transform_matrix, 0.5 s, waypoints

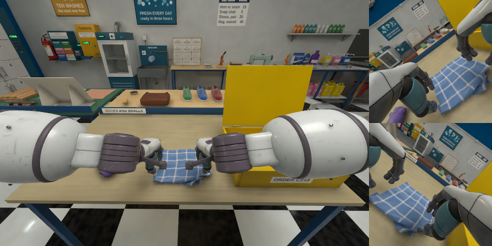R 635 -77 89, 16 -1 -99, 98 11 16, 32, tips 21 32 153, 33 84 154, 9 83 155. L 634 118 88, 16 0 -99, -98 10 -16, 31, tips 22 -32 153, 33 -84 155, 9 -84 154. Base. Head 0 32. Camera 243 0 521, 85 0 -52, 0 -100 0
right matrix: -0.111 0.981 0.162 0.635 0.993 0.114 -0.008 -0.077 -0.026 0.160 -0.987 0.089; gripper: 0.032; thumb: 0.021 0.032 0.153; index: 0.033 0.084 0.154; middle: 0.009 0.083 0.155
left matrix: -0.100 -0.982 0.157 0.634 -0.995 0.101 -0.001 0.118 -0.015 -0.156 -0.988 0.088; gripper: 0.031; thumb: 0.022 -0.032 0.153; index: 0.033 -0.084 0.155; middle: 0.009 -0.084 0.154
base: 0.000 0.000 0.000
head: -0.001 0.550

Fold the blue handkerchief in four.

right matrix: -0.111 0.992 0.051 0.775 0.994 0.112 -0.003 -0.084 -0.009 0.050 -0.999 0.087; gripper: 0.016; thumb: 0.022 0.039 0.153; index: 0.034 0.077 0.154; middle: 0.009 0.074 0.154
left matrix: -0.102 -0.994 0.045 0.774 -0.995 0.102 0.004 0.110 -0.008 -0.044 -0.999 0.084; gripper: 0.017; thumb: 0.022 -0.038 0.153; index: 0.033 -0.076 0.155; middle: 0.009 -0.076 0.154
head: -0.003 0.550
